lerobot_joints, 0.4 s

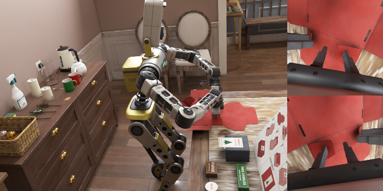R joints 61 40 -80 106 79 -62 60, 403 -51 48, 0 47 -88, -1 88 47, 44. L joints 59 40 -78 106 79 -63 60, 402 53 48, 0 -47 -88, 0 88 -47, 44. Torso joints 382. Base. Camera 396 -1500 996, -25 85 -47, 97 20 -15
{"right_j1.pos": 60.7, "right_j2.pos": 40.0, "right_j3.pos": -80.0, "right_j4.pos": 105.5, "right_j5.pos": 79.4, "right_j6.pos": -62.3, "right_j7.pos": 60.3, "right_grip.pos": 40, "left_j1.pos": 58.6, "left_j2.pos": 40.2, "left_j3.pos": -77.5, "left_j4.pos": 105.6, "left_j5.pos": 79.0, "left_j6.pos": -63.4, "left_j7.pos": 59.7, "left_grip.pos": 40, "t1.pos": 381.9, "forward.pos": 0.0, "left.pos": 0.0, "turn_left.pos": 0.0}

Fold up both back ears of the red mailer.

{"right_j1.pos": 62.7, "right_j2.pos": 39.9, "right_j3.pos": -81.3, "right_j4.pos": 105.5, "right_j5.pos": 80.4, "right_j6.pos": -63.5, "right_j7.pos": 61.0, "right_grip.pos": 40, "left_j1.pos": 59.5, "left_j2.pos": 39.9, "left_j3.pos": -77.6, "left_j4.pos": 105.4, "left_j5.pos": 79.3, "left_j6.pos": -65.3, "left_j7.pos": 60.4, "left_grip.pos": 40, "t1.pos": 381.3, "forward.pos": 0.0, "left.pos": 0.0, "turn_left.pos": 0.0}
